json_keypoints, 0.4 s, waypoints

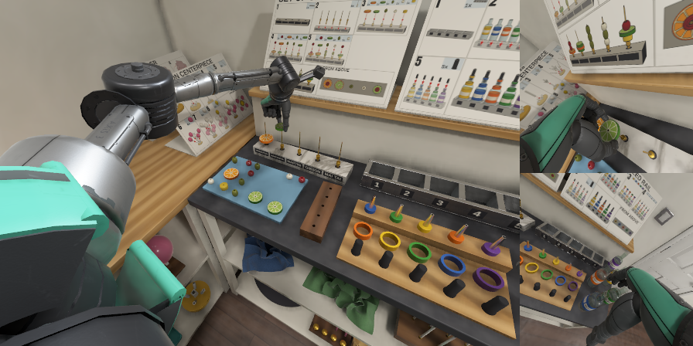R 441 -176 281, 0 0 -100, 100 0 0, 96, tips 15 -12 123, 21 106 124, 4 106 125, -13 107 122, -28 104 102. L 663 463 138, 6 -4 -100, -53 -85 0, 23, tips 15 -20 124, 15 -73 125, 7 -43 68, -10 -41 61, -21 -40 55. Base. Head 41 35. Camera 125 57 515, 53 53 -66, 65 -76 -9
{"right": {"points": [441.6, -176.5, 401.4, 383.5, -176.4, 281.5, 499.5, -176.5, 281.4], "thumb": [14.9, -12.0, 123.1], "index": [21.1, 105.6, 124.2], "middle": [3.9, 106.3, 125.3], "ring": [-12.6, 106.7, 121.6], "little": [-28.2, 104.4, 102.2]}, "left": {"points": [654.9, 468.3, 258.1, 651.0, 445.2, 138.4, 674.1, 481.8, 138.4], "thumb": [14.8, -19.8, 124.3], "index": [14.6, -72.7, 125.2], "middle": [6.5, -43.4, 68.5], "ring": [-10.3, -41.2, 60.6], "little": [-21.4, -40.4, 54.9]}, "base": [0.0, 0.0, 0.000], "head": [0.713, 0.617]}

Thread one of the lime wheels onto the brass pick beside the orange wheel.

{"right": {"points": [441.4, -176.3, 400.7, 383.4, -176.3, 280.8, 499.4, -176.4, 280.7]}, "left": {"points": [655.3, 468.4, 215.3, 655.4, 451.7, 95.6, 670.5, 475.7, 95.6], "thumb": [15.1, -22.7, 124.5], "index": [15.0, -68.2, 124.7], "middle": [6.5, -43.4, 69.1], "ring": [-9.6, -40.5, 61.1], "little": [-21.0, -40.4, 54.7]}, "base": [0.0, 0.1, 0.000], "head": [0.701, 0.615]}
